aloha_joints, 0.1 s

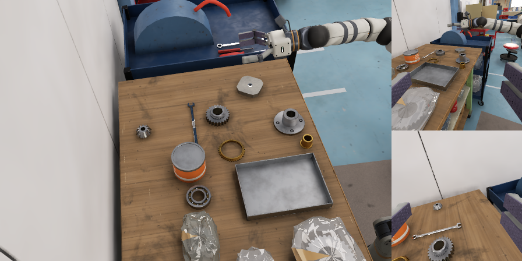R joints 118 81 94 97 44 30 62, 596 -484 1059, 98 -11 -14, -14 -96 -23, 120. L joints 135 104 93 141 -27 -38 136, 292 158 1081, 39 -91 -13, -92 -38 -4, 120. Torso joints 391. Camera 814 398 1840, -4 -61 -79, -99 14 -6
[2.363, 1.813, 1.622, 2.469, -0.468, -0.672, 2.381, 1.00, 2.064, 1.419, 1.648, 1.691, 0.764, 0.521, 1.078, 1.00, 0.391]

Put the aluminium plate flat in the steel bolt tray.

[2.367, 1.814, 1.626, 2.468, -0.464, -0.675, 2.381, 1.00, 2.167, 1.253, 1.554, 1.497, 1.031, 0.899, 0.828, 1.00, 0.390]
